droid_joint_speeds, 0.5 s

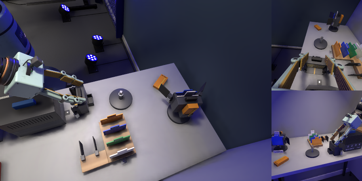R joints 74 38 125 -90 -39 25, 420 -605 121, 66 -4 -75, -6 -100 0, 78. Torso joints 153. Camera 491 -982 714, 25 44 -86, 94 -34 10

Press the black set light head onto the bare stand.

[0.00, 0.00, 0.00, 0.00, 0.00, 0.00, 0.89, 0.000]
